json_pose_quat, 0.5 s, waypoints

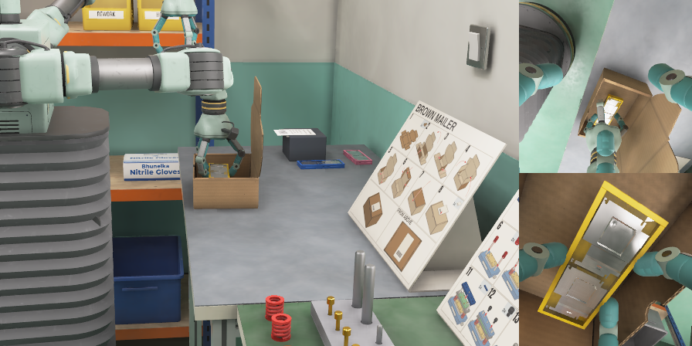R 477 109 806, 0 0 -100, -99 13 0, 54, tips 0 -42 142, 26 19 139, -25 18 138. L 420 341 1079, 0 0 -100, 71 70 0, 81, tips 0 49 147, 42 -24 147, -42 -24 147. Base. Camera 214 -1596 1288, 21 94 -27, 98 -21 2
{"right": {"position": [0.477, 0.109, 0.806], "rotation": [0.000, -0.658, 0.753, 0.000], "gripper": 0.054, "thumb": [0.000, -0.042, 0.142], "index": [0.026, 0.019, 0.139], "middle": [-0.025, 0.018, 0.138]}, "left": {"position": [0.420, 0.341, 1.079], "rotation": [0.002, 0.385, 0.923, -0.001], "gripper": 0.081, "thumb": [0.000, 0.049, 0.147], "index": [0.042, -0.024, 0.147], "middle": [-0.042, -0.024, 0.147]}, "base": [0.000, 0.000, 0.000]}

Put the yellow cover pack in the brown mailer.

{"right": {"position": [0.477, 0.110, 0.768], "rotation": [0.002, -0.655, 0.756, -0.001], "gripper": 0.038, "thumb": [0.000, -0.029, 0.138], "index": [0.023, 0.011, 0.136], "middle": [-0.023, 0.011, 0.136]}, "left": {"gripper": 0.082, "middle": [-0.041, -0.024, 0.147]}}
